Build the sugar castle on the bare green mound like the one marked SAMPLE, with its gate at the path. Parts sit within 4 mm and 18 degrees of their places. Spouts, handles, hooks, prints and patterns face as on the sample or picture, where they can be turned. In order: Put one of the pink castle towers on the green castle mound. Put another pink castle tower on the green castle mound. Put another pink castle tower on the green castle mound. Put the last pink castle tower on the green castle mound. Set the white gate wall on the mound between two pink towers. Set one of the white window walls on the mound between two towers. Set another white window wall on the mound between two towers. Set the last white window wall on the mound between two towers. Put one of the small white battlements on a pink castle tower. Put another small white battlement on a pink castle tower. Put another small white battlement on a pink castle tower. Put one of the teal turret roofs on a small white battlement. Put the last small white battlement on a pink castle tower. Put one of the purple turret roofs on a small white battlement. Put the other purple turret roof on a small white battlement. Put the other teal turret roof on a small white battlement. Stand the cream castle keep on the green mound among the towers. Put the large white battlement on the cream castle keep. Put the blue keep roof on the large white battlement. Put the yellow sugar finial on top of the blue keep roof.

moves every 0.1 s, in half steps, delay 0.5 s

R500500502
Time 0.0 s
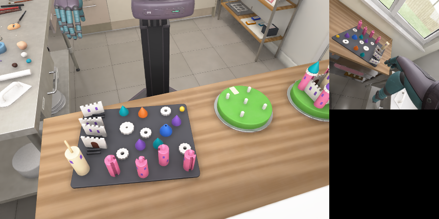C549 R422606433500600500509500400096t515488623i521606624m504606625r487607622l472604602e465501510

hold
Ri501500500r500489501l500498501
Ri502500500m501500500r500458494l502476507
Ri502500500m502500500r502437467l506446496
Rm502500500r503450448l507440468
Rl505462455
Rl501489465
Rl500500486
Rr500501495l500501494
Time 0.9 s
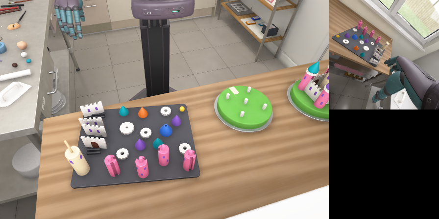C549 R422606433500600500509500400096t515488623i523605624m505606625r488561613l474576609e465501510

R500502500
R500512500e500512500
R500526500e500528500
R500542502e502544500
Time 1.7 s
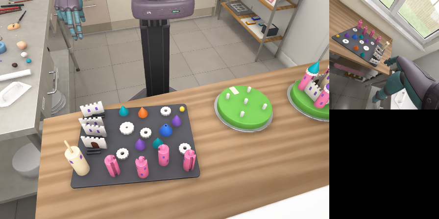C549 R422608433500600500509500400096t515488623i523606624m506606625r490540566l478539560e465503510

R500554502e500554500
R500552500e502554500
R500552500e502556500
R500554500e502556500
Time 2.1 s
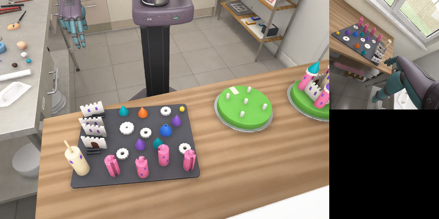C549 R422618433500600500509500400096t515488623i523606624m506606625r490540566l479539560e464512510

R500554502e502556500
R500556502e500556500
R500556502e500556500
R500556502e500556500
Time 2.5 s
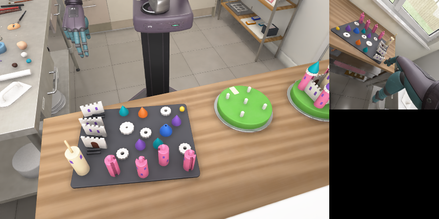C549 R422627433500600500509500400096t515488623i523606624m506606625r490540566l479539560e464521510

R500554502e500556500
R500550502e504554502
R502540500e510552503
R500526500e508538503
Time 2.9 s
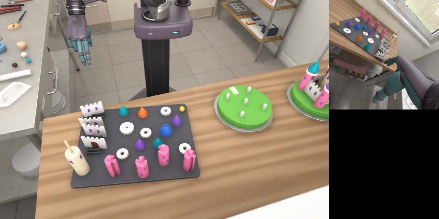C549 R422636433500600500509500400096t515488623i523606624m506606625r490540566l479539560e464530509

hold
hold
hold
R502500500t500501500i500499500m500499500
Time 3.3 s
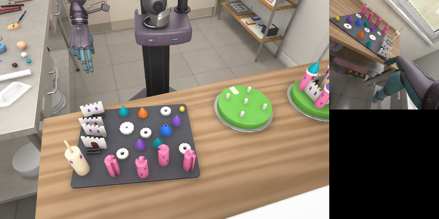C549 R422644433500600500509500400096t515488623i523606624m506606625r490540566l478539560e465539510

R507490491t500512501i500485501m500488500
R514482477500502500500
R525476456500504500500t500514501i501487500m500488500
R537478435t500511500i501489500m500488500
R550480412500506500500t500512500i500488500m500488500
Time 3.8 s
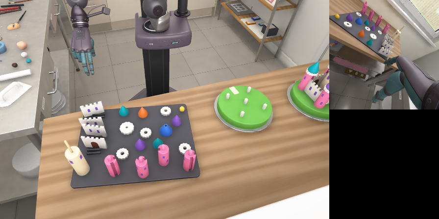C549 R422646433500600500509500400096t515488623i523605624m506606625r490540566l479539560e465541510

R559484396500506500500t500512500i500495500m500488500
R566488383498508500500t500505500i500495500m500495500
R570490379498508500500t500503500m500495500
R569490377498508500500t500498500i500499500m500499500
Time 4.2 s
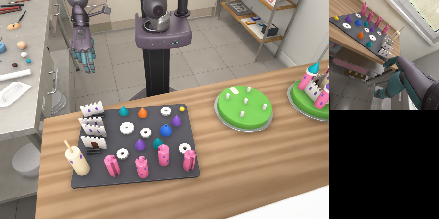C549 R424643429500600500508500400073t515502625i524589625m506592625r490540566l479539560e467541509

R571488377498508500500t500506499i500497499m500496499r500500499l500501499
R571488377498508500500t500503500i500499500m500499500
R571488377498508500500t500507500i500496500m500496500
R569490377498508500500t500499500i500500501m501500500l501500501
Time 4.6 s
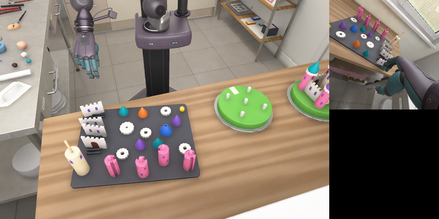C549 R433641412500600501504501400051t515514625i524579625m506580625r490540566l479539560e465542502

R569490377500508500500i500501500m500501500r500500501
R569490377500508500500
R571488377498508500500t500499500
R572488379498508500500
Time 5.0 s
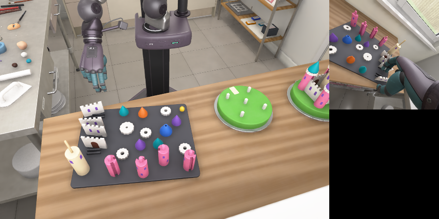C549 R444639391500600500500500400045t515517624i524577625m506577625r490540566l478539559e466545490

R570488379498508500500
R570490379498508500500
R570490379498508500500
R568492383
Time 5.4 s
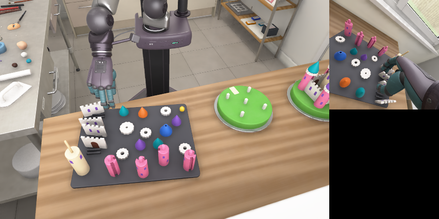C549 R455638371500600501496501400046t515516624i524577625m506577625r490540566l479539560e470550475

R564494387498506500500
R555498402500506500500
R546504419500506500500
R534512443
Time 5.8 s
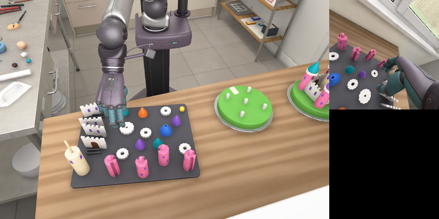C549 R466636350500600500491500400046t515516624i524577625m506577625r490540566l479539560e477559460

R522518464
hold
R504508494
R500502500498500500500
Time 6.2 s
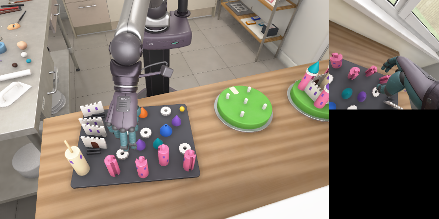C549 R476636332500600501488501401046t515516624i524577625m506578625r490540566l479539560e482573446

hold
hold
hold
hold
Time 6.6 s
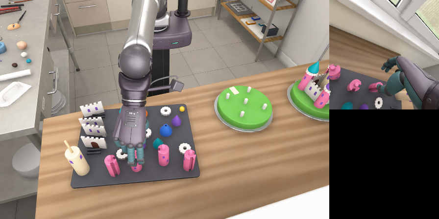C549 R480638326500600501487501401046t515516624i524577625m506578625r490540566l479539560e484579442

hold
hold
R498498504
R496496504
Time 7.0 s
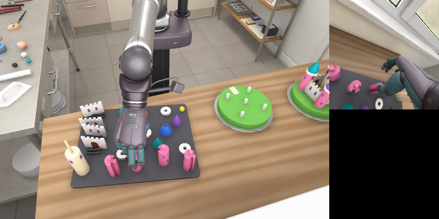C549 R480638326500600500487500401046t515516624i524577625m506578625r490540566l479539560e484579442

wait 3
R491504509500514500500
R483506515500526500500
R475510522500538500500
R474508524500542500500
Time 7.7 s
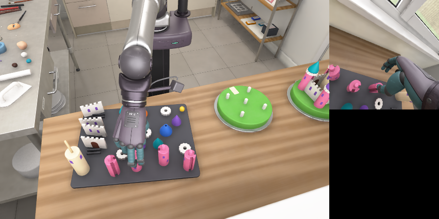C549 R479638326500600500487500401046t515516624i524577625m506578625r490540566l479539560e484579442

R472508524500540500500
R475508522500536500500
R483506515500524500500
R491502509
hold
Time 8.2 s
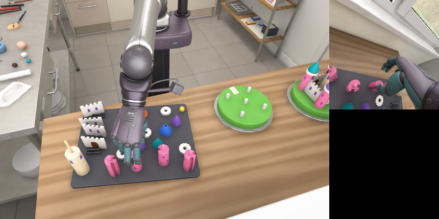C549 R477640328500600500473500404046t515516624i524577625m506578625r490540566l479539560e487576444

hold
hold
hold
hold
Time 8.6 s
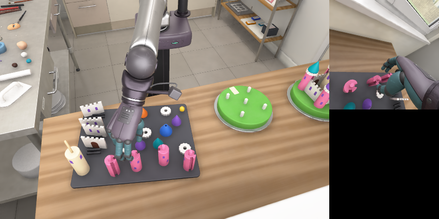C549 R473641331500600500456500410046t515516624i524577625m506578625r490540566l479539560e491575445

R500516502
R500534502
R498554502500498500500
R498560500
R498556502
R498544502
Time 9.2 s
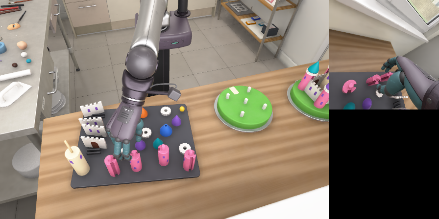C549 R473641331500600500455500411046t515516624i524577625m506578625r490540566l479539560e491575445

R500528502
hold
hold
hold
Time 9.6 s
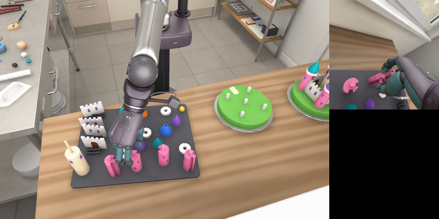C549 R473650331500600500456500410046t515516624i524577625m506578625r490540566l479539560e491578443

hold
Rt500505500i500495500m500495500
hold
Rt500505500i500495500m500495500
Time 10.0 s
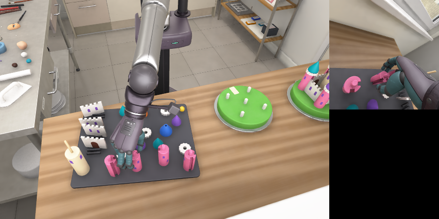C549 R473654331500600500456500410046t515516624i524577625m506578625r490540566l479539560e492579442

Rt500504500i500495500m500495500
Rt500503500i500495500m500495500
Rt500503500i500495500m500495500
Rt500504500i500495500m500495500
Rt500499500i500495500m501500500
Rt500502500i500499500m500499500
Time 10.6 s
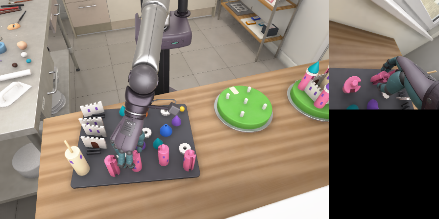C549 R473654331500600500456500410036t515521624i524572625m506572625r490540566l479539560e492579442

Rt501510498i499497499m500496498r500500498l500500498
Rt501515497i499496499m500494498r500500497
R498498502t501511498i499496499m500495498r500500497l500500497
R498488502500496500500t501511497i499495498m500494498r500500497
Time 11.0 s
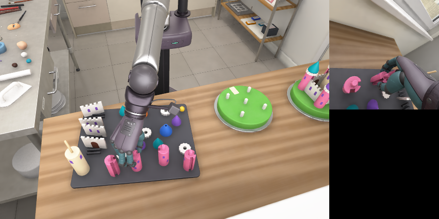C549 R473654331500600500456500410029t515523625i524566626m506568626r490540566l479539560e492579442

R498472502500490500500r500500497l501500497
R502448504500478500500r500500497
R507428510500466500500r500500497l501501498
R515416515500458500500t500512498r500500497l500500498
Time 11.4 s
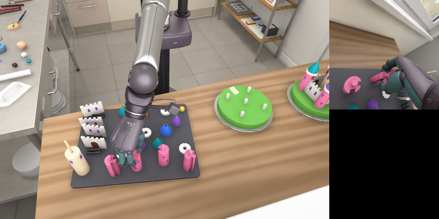C549 R473654331500600500456500410027t515524624i524566626m506567625r490540564l479539558e492579442

R524414522498452500500t500514497i499494499m500493498l500500498
R534418530498450500500t501515496i499493498m500492497r500501498l500500498
R545426537498448500500t501516496l500501498
R553436542500448500500m499491497r499501499
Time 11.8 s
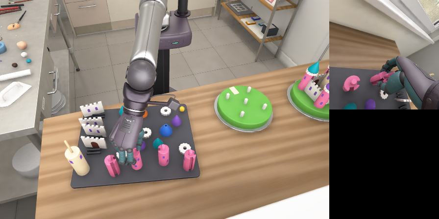C549 R474648331500600500465500406027t515524624i524566625m506567625r490540560l479540555e488576444

R562446548500448500500r499501499l500501499
R564458552500448500500
R570466553500448500500
R570474555500448500500r500501499l500501499
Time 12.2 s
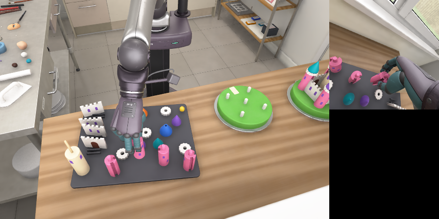C549 R478637334500600500488500401026t515525624i524566625m507567625r491540558l479540553e483570449

R572482557500450498500
R572488559502450498500
R572492559500450498500
R574496559500448500500
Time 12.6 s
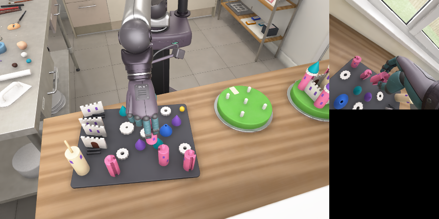C549 R489628342499600500520500402026t515525624i524565625m506567625r490541557l478541551e478562457

R574498559500448500500
R574502559500448500500
R572504557500450500500
R572506557502450500500
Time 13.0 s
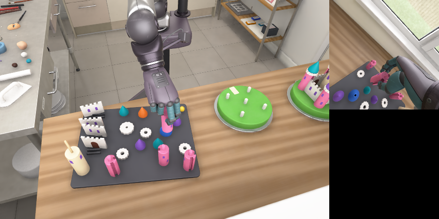C549 R501626351500600500547500412026t515525624i524565625m506567625r490542556l478542551e475559461

R572506557502448500500
R572506557502448498500
R572506557500448498500
R572506559500450498500
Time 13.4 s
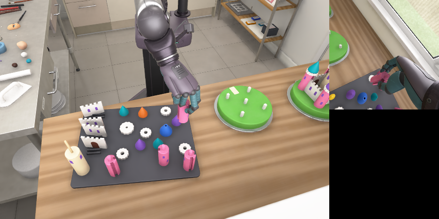C549 R513626360499600499570500429026t515525624i524565625m506567625r490542556l478542551e473558463

R572506559500448500500
R574506559500448500500
R572506557500448500500
R572506557500450500500
